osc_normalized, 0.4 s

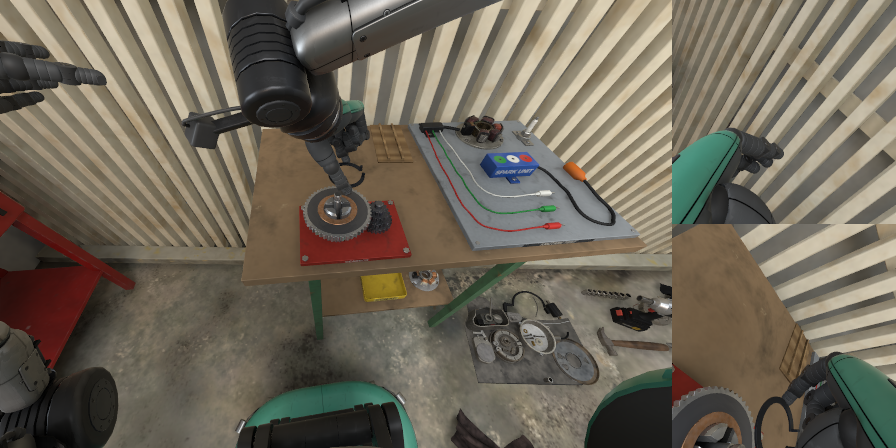R 469 -74 949, -5 -41 -91, 99 -14 1, 36, tips 15 12 124, 15 81 125, 6 45 64, -10 41 58, -22 41 52. L 535 260 1078, 75 -57 -34, -60 -80 2, 96, tips 15 12 123, 21 -106 124, 4 -106 125, -13 -107 122, -28 -104 102. Base. Camera 180 -12 1199, 60 -11 -80, -14 -99 3

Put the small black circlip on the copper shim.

[-0.153, 0.092, -0.120, 0.000, 0.002, -0.091, 0.58, -0.009, 0.003, 0.004, 0.000, 0.000, 0.000, 0.000, 0.000, 0.000, 0.003, 0.009, -0.004, 0.000, 0.000, 0.000, 0.000, 0.000, 0.000, 0.000, 0.000, 0.000, -1.00, 0.000, 0.000, 0.000, 0.000, 0.000, 0.000, 0.000, 0.000, 0.000, 0.000, 0.000, 0.000, 0.000, 0.000, 0.000, 0.000, 0.000, 0.000]
